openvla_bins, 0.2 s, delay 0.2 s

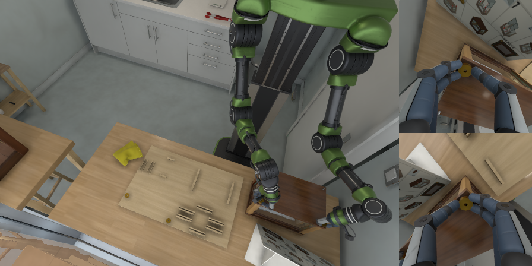R 290 316 978, -6 54 84, -53 -73 44, 17, tips 0 -19 144, 12 15 145, -12 15 146. L 564 406 938, -5 55 83, -100 1 -6, 16, tips 0 18 144, 12 -15 145, -12 -15 146. Base. Camera 2038, 6 -55 -83

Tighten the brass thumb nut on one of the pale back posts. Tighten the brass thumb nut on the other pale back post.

128 128 128 131 101 90 48 128 127 128 128 129 128 128 129 128 128 129 128 129 102 88 43 128 128 128 128 127 128 128 128 128 128 128 128
